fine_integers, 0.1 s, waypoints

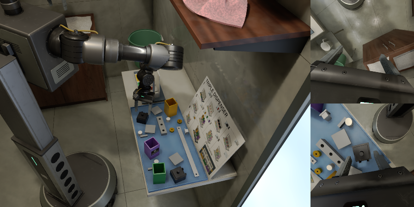R 303 -400 916, -26 -5 -97, -20 98 0, 66. L 540 330 1260, 0 0 -100, 0 100 0, 110. Camera -493 -888 1941, 62 32 -72, 47 -88 1
30270,-39976,91572,2856,-28654,326,6613,54009,32971,126015,6,-31411,8,11000

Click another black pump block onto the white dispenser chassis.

30233,-40020,89952,2851,-28668,326,6613,54063,32931,126058,178,-31410,6,11000
